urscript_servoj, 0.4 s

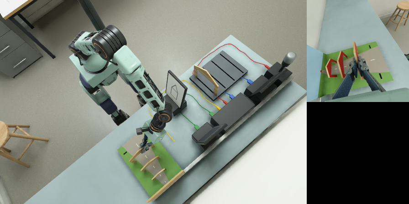R joints -16 47 -8 97 -44 52 -48, 544 -93 131, 1 -64 -77, -100 -1 0, 5. Torso joints 416. Base. Camera 830 -12 1185, -39 10 -92, 61 77 -18
servoj([-0.2729, 0.8271, -0.1449, 1.6961, -0.7621, 0.9086, -0.8422])
rq_move(247)
set_torso([0.416])
set_base([0.000, 0.000, 0.0000])

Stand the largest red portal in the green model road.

servoj([-0.2733, 0.8294, -0.1451, 1.6956, -0.7625, 0.9075, -0.8405])
rq_move(219)
